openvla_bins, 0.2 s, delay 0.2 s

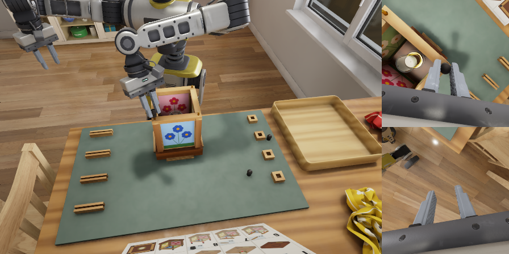R -507 -232 801, 0 66 75, -60 60 -53, 34. L -115 -49 676, 22 82 53, -79 47 -40, 17. Base. Camera 732, 0 -66 -75

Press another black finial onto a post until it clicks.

128 128 128 128 128 128 79 128 130 130 128 128 128 2 128 128 128
